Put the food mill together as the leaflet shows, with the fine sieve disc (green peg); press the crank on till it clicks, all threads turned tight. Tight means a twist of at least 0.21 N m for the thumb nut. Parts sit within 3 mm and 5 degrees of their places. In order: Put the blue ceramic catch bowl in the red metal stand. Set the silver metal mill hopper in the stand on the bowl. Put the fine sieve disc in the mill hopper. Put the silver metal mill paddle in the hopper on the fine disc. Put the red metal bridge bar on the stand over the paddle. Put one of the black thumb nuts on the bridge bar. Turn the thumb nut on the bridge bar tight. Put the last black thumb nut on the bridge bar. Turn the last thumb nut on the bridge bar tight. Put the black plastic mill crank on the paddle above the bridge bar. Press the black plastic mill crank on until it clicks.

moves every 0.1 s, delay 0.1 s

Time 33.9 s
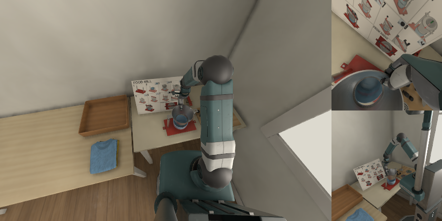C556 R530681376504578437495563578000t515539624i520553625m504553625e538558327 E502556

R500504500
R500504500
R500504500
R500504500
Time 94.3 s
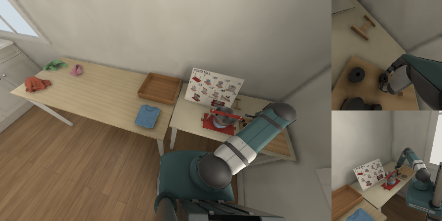C556 R686712364513598488567500574013t514527624i516566625m506544571e612596312 E502556

Rm500500497
Ri501489497m500500497
R499497500
R499485500m500500497
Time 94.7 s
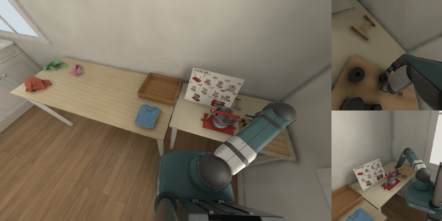C556 R686712364513598488567500574013t514527624i516566625m506544568e612596312 E502556

R495469501t502510498i501491498m500500497
R486459502500499500500t501506499i500495499m500500497
R476457504500497500500t501505499i500496499m500501498
R467459505500496500500t501506499i501494499
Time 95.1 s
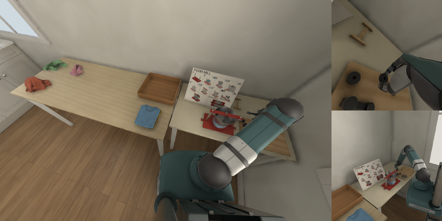C556 R683701365513598488567500574013t515527624i515567625m506544564e609586311 E502556

R460463505500495501500t501507498i501492498
R457465505500495501500t501509498i501491498
R454468505500494501500t501510498i501490498
R453471504500494500500t501511497i502489497
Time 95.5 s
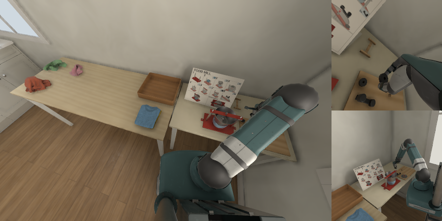C556 R665682367514598490561499579014t515527624i515567625m506545563e595564308 E502556

R451474503500493500500t501512497i502488497m500500499
R449476503499493501500t501513497i502487497
R447479503499493501500
R446482503500492501500
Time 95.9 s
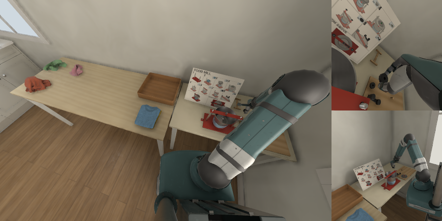C556 R647672368516598491554499584013t515527624i516566625m506545563e585554306 E502556

R445485503500491501500
R445488503500491501500
R444490503500490501500
R443493503499489501500
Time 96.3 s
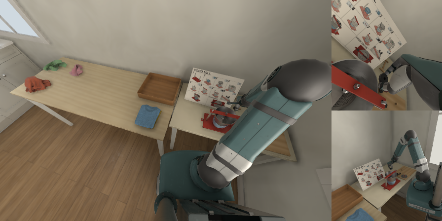C556 R624666368516598493543499590013t515527624i516566625m506545562e572545301 E502556

R443496503499489501500
R443500504500489501500
R449505504500490501500
R460512503500491501500
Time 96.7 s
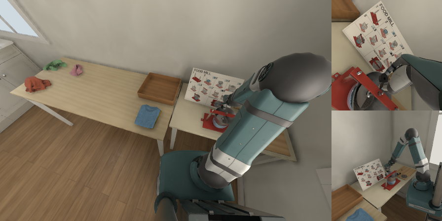C556 R601664369517598495528500596013t515527624i516566625m506545562e562540298 E502556

R474513503500494500500
R488507502t500510497i501489497
R496502501t500506499i500493499
R498500500500500501500t500505499i500495499m500500501
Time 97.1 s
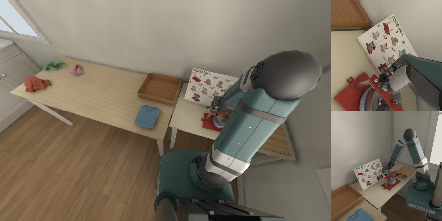C556 R590668370518598497519500598013t515527624i515566625m506545562e560540300 E502556

Rm500500502
R500500501501501501500t501506499
R501500500502502501500
R501502499
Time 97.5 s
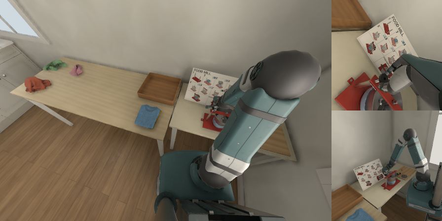C556 R589668370517599497520499598014t514527624i515567626m506545564e560541300 E502556

R500506500501501500500
R500509500
R500509500
R500509500
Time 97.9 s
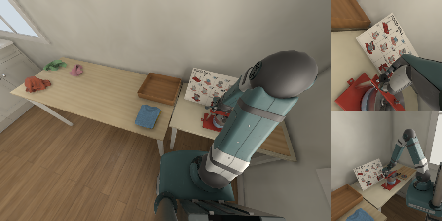C556 R589670370516599499522498598014t515527624i515567626m506545564e560542302 E502556

R500511500t501507498i501493498
R501509501t501506499i501494499
R501504501i501495499
Rt501509498i501495499
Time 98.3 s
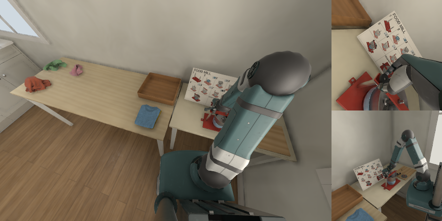C556 R589674370516599498522498598015t514525624i515565625m506545564e562543305 E502556

Rt501510498i501494499
Rt501512497i501492498m500500499
R501501501501507505500
R502501501503519514500i501491497
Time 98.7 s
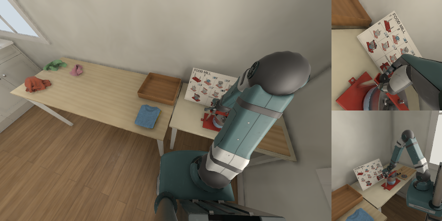C556 R590674370516599499522498598014t515526624i515565625m506545564e562543305 E502556

R503501500506527519500i501492498
R504501499509531520500t503511498
R503501497512531519500
R503502497515531518500
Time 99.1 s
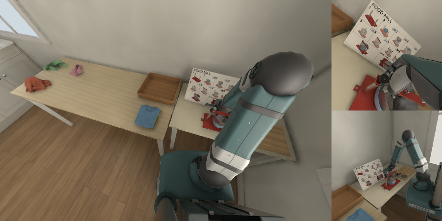C556 R589674370493600506554499584014t512526624i515565625m507545563e563544305 E502556

R502502497513524514500t502505499i500496499
R501501499507512507500t500499500i500499500
Rt500497500i500502500
Rt500496500i500504500
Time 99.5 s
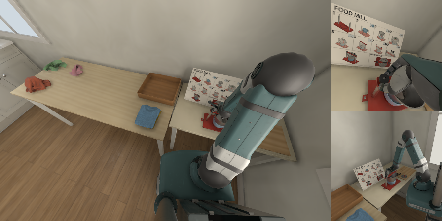C556 R590674370479594527579500562015t512525624i515566625m507545563e564544305 E502556

Rt500496500i500504500
Rt501497500i500504500m500500501
Rt502499500i500503500m500499505
Rm500500506
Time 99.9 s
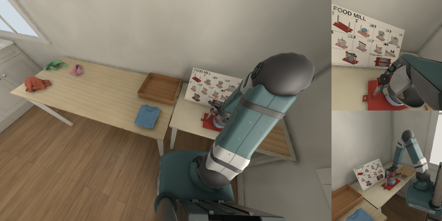C556 R590674370479594527579500561021t512521624i515570625m507545563e565544305 E502556

Rt502500500i500502500m500500506
Rm500500506
hold
Rt501500500
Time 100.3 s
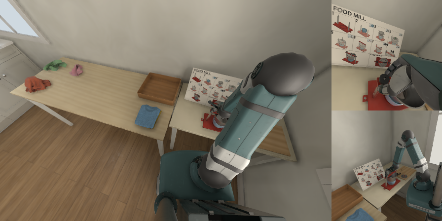C556 R590674370479594527579500561022t514521624i515573625m507544571e565544305 E502556

R500500501496493496500m500500502
R499499503489481489500
R498499503485473484500t500501500i500499500
R497499503486469482500t501505499i501495499m500500498
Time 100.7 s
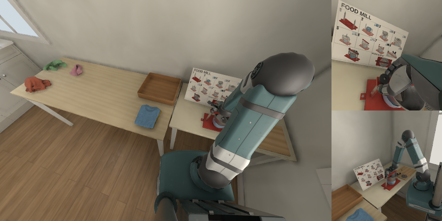C556 R590674370483597517570499571022t515521624i515573625m507544574e564544305 E502556

R496499500490476486500t500501500i501500500m499500500
R495500495496488493500t500504500i500497500m500500499
R500500488499498498500t500507499i500494499m500500497
R509500481500504500500i500492499
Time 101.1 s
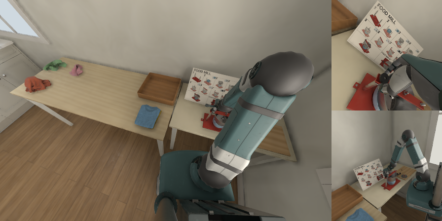C556 R589674369500600500543500590019t515523624i516571625m506544574e562543304 E502556

R516501491500505501500m500500497
R520501516t500503499i501489498m500500497
R510500528500499500500t501504500i501494499m500500497
R490501517500496500500t500495502i499505502m500500502
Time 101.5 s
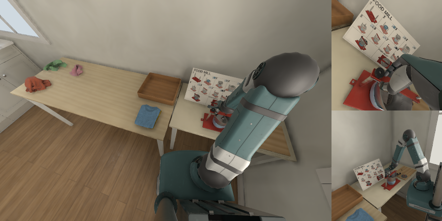C556 R595674369500600500547500588009t515530623i516564624m506544569e565544305 E502556

R478499509501495500500t502494502i499506502
R475500514500494500500t506494502
R477501508500495500500m500500502
R478501485t513511501m500500502
